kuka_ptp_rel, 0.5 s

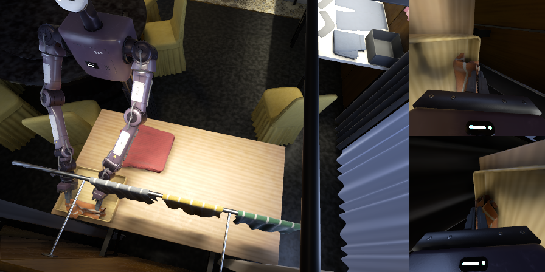R joints 45 6 -68 30 0 -20 -21, 725 -101 895, 75 7 -66, -66 1 -75, 4. L joints 52 3 -92 25 -2 -13 4, 726 69 895, 74 -16 -65, 66 1 75, 4. Torso joints 940. Base. Camera 850 635 2265, -45 -6 -89, -21 98 4

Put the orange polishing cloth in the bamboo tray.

R: PTP_REL {A1 -4.10, A2 5.89, A3 1.87, A4 11.89, A5 -5.88, A6 -7.31, A7 1.36}
R: GRIP(5.5)
L: PTP_REL {A1 -0.21, A2 6.55, A3 -1.21, A4 13.62, A5 -6.44, A6 -7.70, A7 4.52}
L: GRIP(0.0)
